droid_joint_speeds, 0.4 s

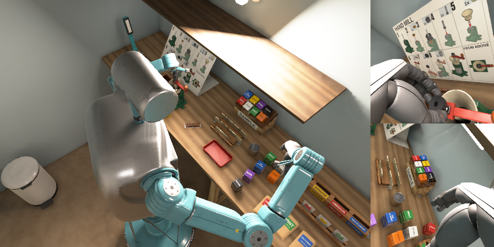R joints 64 37 -36 88 77 -87 -23, 539 -200 1135, 1 0 -100, 51 86 0, 96, tips 15 -11 123, 24 104 125, 6 105 126. L joints -13 49 23 129 20 -107 72, 320 513 1014, -1 0 -100, -37 -93 1, 21, tips 15 -29 124, 24 -65 125, 6 -64 125. Torso joints 400. Base. Camera 6 -540 2069, 20 56 -81, 94 -34 -1

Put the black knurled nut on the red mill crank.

[0.00, 0.00, 0.00, 0.00, 0.00, 0.00, 0.00, 0.00, 0.000, 0.000, 0.000, 0.000, 0.000, 0.000, 0.000, 0.000, 0.000, -0.03, -0.03, -0.03, -0.03, -0.05, 0.07, 0.01, 0.93, 0.000, 0.000, 0.000, 0.000, 0.000, 0.000, 0.000, 0.000, 0.000, 0.000, 0.000, 0.000, 0.000]
